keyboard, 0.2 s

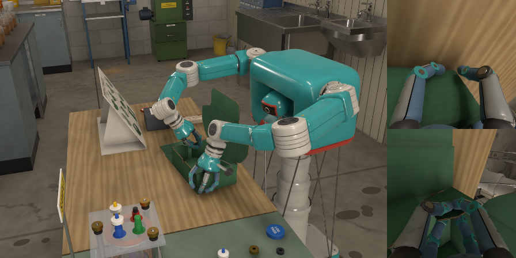R -8 716 1369, 56 81 15, 79 -47 -39, 0, tips 0 -6 120, 9 0 123, 0 6 122, -7 0 122. L -1 753 1122, -35 92 -16, -1 -17 -98, 31, tips 0 22 123, 23 0 124, 0 -22 123, -25 0 124. Base. Camera 777, -1 43 90, 100 3 0

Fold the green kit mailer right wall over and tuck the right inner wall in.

L> r6 z5 thumb 0 3 0 index 4 0 0 middle 0 -3 0 ring -2 0 0
